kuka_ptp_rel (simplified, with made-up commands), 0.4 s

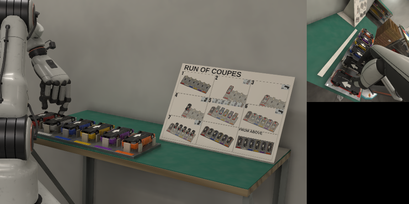R joints -68 24 82 -59 114 96, 347 468 75, -6 12 -99, 45 -88 -14, 35, tips 21 27 177, 21 106 178, 9 61 105, -14 57 94, -30 55 84. Torso joints 346. Base. Camera -260 -1224 497, 51 83 -21, 86 -51 5

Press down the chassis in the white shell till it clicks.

PTP_REL {A1 1.36, A2 2.26, A3 -11.55, A4 -8.05, A5 12.46, A6 -11.95}
GRIP(59.6)
SET_thumb({thumb_x -0.1, thumb_y -12.1, thumb_z 0.0})
SET_index({index_x 0.0, index_y 11.5, index_z 0.1})
